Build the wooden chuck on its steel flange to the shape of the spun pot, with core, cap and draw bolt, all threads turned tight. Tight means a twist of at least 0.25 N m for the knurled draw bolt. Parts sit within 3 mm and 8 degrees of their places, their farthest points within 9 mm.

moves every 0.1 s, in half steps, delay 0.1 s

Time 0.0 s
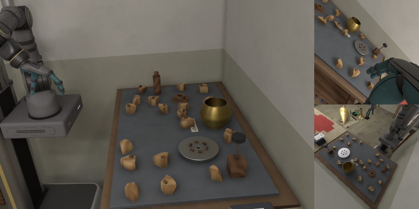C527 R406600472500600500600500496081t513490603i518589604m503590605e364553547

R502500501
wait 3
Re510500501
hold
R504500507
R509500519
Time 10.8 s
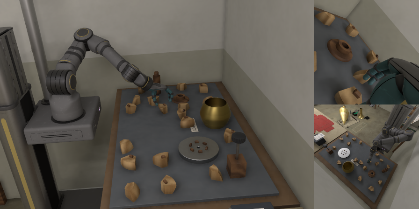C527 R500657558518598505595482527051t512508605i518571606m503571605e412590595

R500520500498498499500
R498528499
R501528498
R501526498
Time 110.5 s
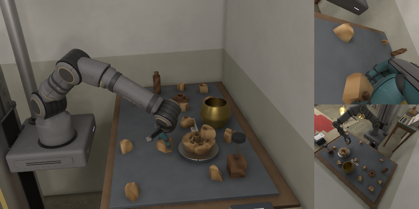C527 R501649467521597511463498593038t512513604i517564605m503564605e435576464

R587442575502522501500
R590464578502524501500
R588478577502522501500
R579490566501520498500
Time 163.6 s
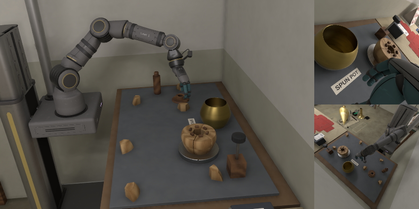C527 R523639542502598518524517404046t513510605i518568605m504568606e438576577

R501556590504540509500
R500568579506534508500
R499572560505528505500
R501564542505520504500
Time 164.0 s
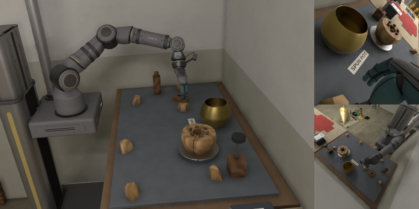C527 R523647555502598519503519402046t513510605i518568605m504568606e442585582

R500548523
R501530511
R499514502
R501506498500500500500
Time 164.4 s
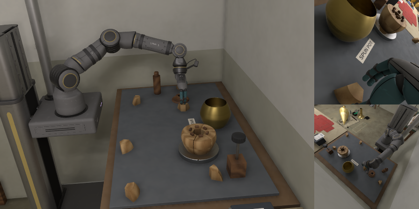C527 R523656561502598521494521402046t513510605i518568605m504568606e444591584

hold
hold
hold
R499512498
R497526497e501514511
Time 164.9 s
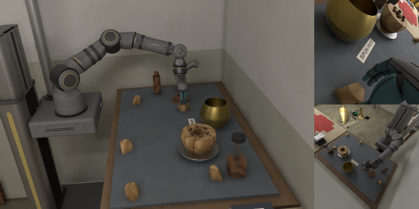C527 R523657561502598521494521402046t513510605i518568605m504568606e444591584

R497538497e503518511
R499538498
R500532500
R500528500t500502500i500497500m500497500
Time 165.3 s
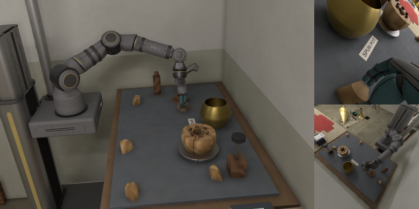C527 R523662561502598521494521402046t513510605i518568605m504568606e445594585

R500520500t500505500i500495500m500495500
R501514498i500495500m500494500
R501508498t500505500i500495500m500494500
Rt500504500i500494500m500494500
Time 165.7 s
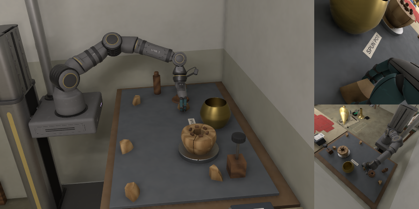C527 R523666561502598521494521402038t513514605i518564606m504564606e445595586

Rt500504500i500494500m500494500
Rt500500499i500497500m500497500
Rt500506499i500497499m500499499
Rt501512498i500495499m500498499
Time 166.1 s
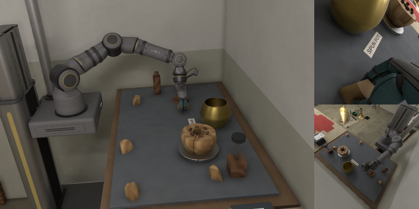C527 R523667561502598521494521402032t513515605i518559606m504559606e445595586

Rt501516497i500493498m500497498
Ri500492498m500496498
Rt501515497i500491498m500494498
hold
hold
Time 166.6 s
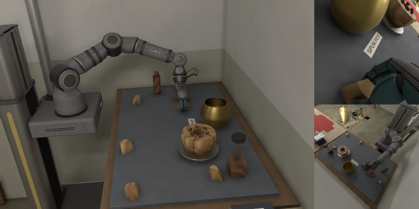C527 R523667561502598521494521402029t513517604i518559605m503559605e445595586

R500490500
R501480498
R499460496500498500500
R499442489500494500500
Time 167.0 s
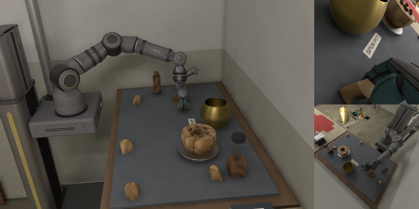C527 R523665561502598521494521402029t513517604i518559605m503559605e445595585

R500416479500486500500
R499400466500476500500
R499396454500466500500
R499406444500458500500
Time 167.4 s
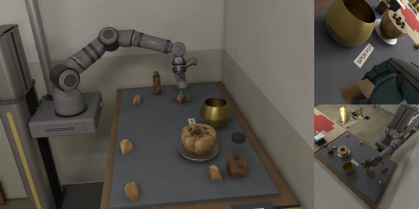C527 R523653559501598521500521402029t513517604i518559605m503559605e443589584

R499426439500454500500
R500446435500452500500
R498468435500452500500
R498482435500452500500
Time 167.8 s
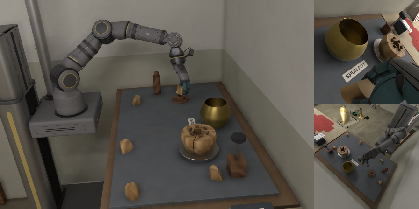C527 R522639548495598520529521407029t513517604i518559605m503559605e439579578

R498494435498452499500
R500498435498452499500
R500500435501452498500
R499500437500450500500
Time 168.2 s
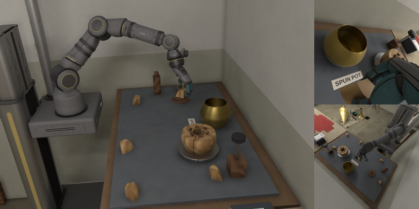C527 R522638538490598518551521416029t513517604i518559605m503559605e437573572

R497498437500450500500
R497498437500450500500
R498498435500452500500
R499500437501454498500
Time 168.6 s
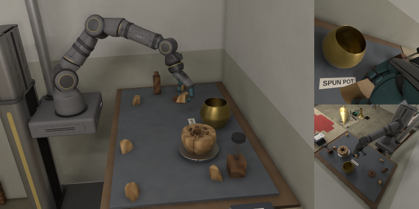C527 R521638526484598514575521437029t513517604i518559605m503559605e436570563

R499500444500458500500
R499500452500464500500
R500498465500472500500
R498500477500482500500
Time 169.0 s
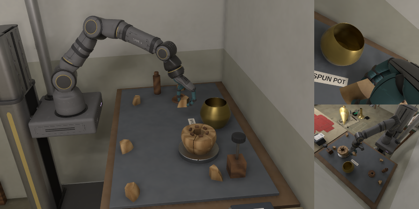C527 R521638517482598510587521455029t513517604i518559605m503559605e437569554

R499500487500490500500
hold
hold
R500498500
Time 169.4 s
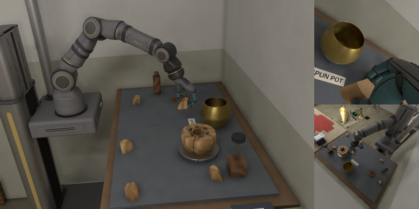C527 R521638514481598509590521463029t513517604i518559605m503559605e437569552

hold
B500499500
B500491500
R500500500 B500476501
B499459501
B499447501
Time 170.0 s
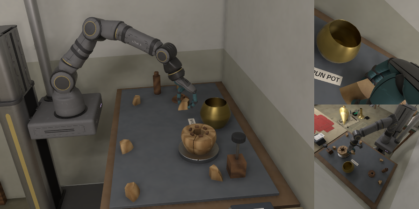C527 R521637510481598508590521463029t513517604i518559605m503559605e437569548

B499442501
B500445501
B499454501
B499469501
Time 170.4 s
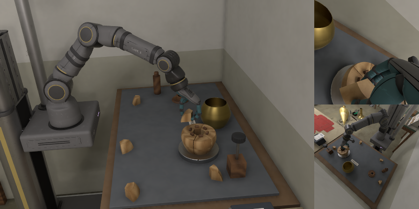C527 R522638487481598509591521463029t513517604i518559605m503559605e438569527

hold
R499498504500500500500
R500498506t502515497i499490498m500495499
hold
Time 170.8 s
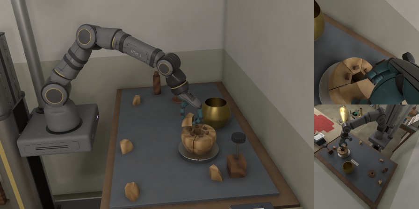C527 R522638482481598509591521463029t513517604i518559605m503559605e438569519

hold
hold
R500500500
R500506500
R500512500
